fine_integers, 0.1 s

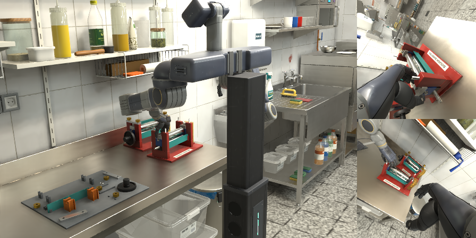R 282 -463 361, 0 0 -100, 100 1 0, 70, tips 15 4 124, 24 89 126, 6 89 125, -10 41 65, -22 39 59. L 559 -222 149, 37 2 -93, -1 100 2, 40, tips 16 -19 125, 21 -74 126, 4 -75 126, -12 -84 122, -28 -86 109. Base. Camera -834 1203 768, 64 -72 -26, -76 -65 -3
28159,-46253,36118,-22147,-22266,-37,7016,1480,398,12448,2377,8892,12562,637,8936,12528,-994,4058,6547,-2173,3915,5914,55929,-22156,14921,-93,27627,293,4023,1642,-1930,12469,2101,-7393,12553,361,-7512,12638,-1224,-8379,12186,-2814,-8602,10896,0,0,0

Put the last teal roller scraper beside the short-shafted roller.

28165,-46280,36106,-22153,-22272,-38,7030,1466,409,12450,2373,8894,12563,639,8940,12531,-995,4054,6475,-2143,3918,5872,55890,-22244,14875,-82,27636,293,4125,1525,-1925,12484,2100,-7513,12552,428,-7551,12560,-1224,-8036,12185,-2712,-8206,10898,-4,-11,0
